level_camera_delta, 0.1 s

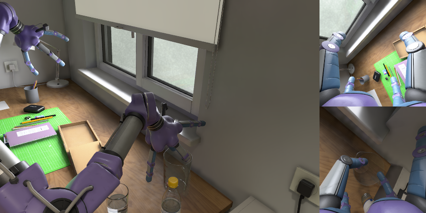R 92 527 748, 48 82 32, 55 0 -83, 46, tips 0 -33 179, 143 0 160, 0 33 179, -144 0 160. L -522 286 1175, 40 73 56, 71 14 -69, 195, tips 0 110 179, 110 0 179, 0 -110 179, -110 0 179. Camera 523, 2 42 91, 100 -4 0

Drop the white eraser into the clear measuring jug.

R499499501500500500499t500500500i502500497m500500500r498500499 L500500500
